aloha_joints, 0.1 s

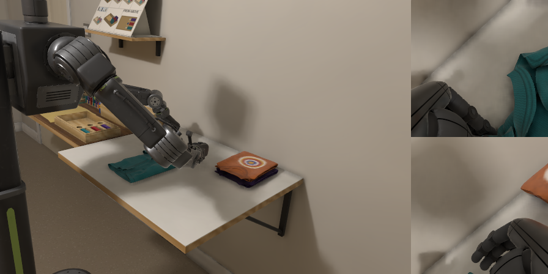R joints 32 38 -66 75 68 13 75, 594 -120 855, 35 92 -16, 91 -37 -16, 31, tips 13 18 104, 18 61 105, 3 61 105, -10 61 102, -23 63 92. L joints 54 15 -68 57 50 -52 30, 618 53 816, -20 -11 -97, -96 24 17, 0, tips 14 -30 106, 21 -40 105, 7 -42 107, -11 -38 102, -23 -40 92. Torso joints 781. Base. Camera -336 -1041 1385, 69 64 -35, 70 -71 7
[0.940, 0.264, -1.179, 0.991, 0.869, -0.906, 0.518, 0.00, 0.014, -0.030, 0.106, 0.021, -0.040, 0.105, 0.007, -0.042, 0.107, -0.011, -0.038, 0.102, -0.023, -0.040, 0.092, 0.563, 0.663, -1.146, 1.302, 1.190, 0.222, 1.317, 0.38, 0.013, 0.018, 0.104, 0.018, 0.061, 0.105, 0.003, 0.061, 0.105, -0.010, 0.061, 0.102, -0.023, 0.063, 0.092, 0.781, 0.000, 0.000, 0.000]

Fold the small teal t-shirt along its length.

[0.940, 0.263, -1.179, 0.988, 0.869, -0.904, 0.517, 0.00, 0.015, -0.058, 0.094, 0.016, -0.028, 0.100, 0.004, -0.032, 0.103, -0.011, -0.038, 0.102, -0.023, -0.040, 0.092, 0.608, 0.733, -1.236, 1.324, 1.122, 0.296, 1.426, 0.38, 0.013, 0.018, 0.104, 0.018, 0.061, 0.105, 0.003, 0.061, 0.105, -0.010, 0.061, 0.102, -0.023, 0.062, 0.092, 0.781, 0.000, 0.000, 0.000]
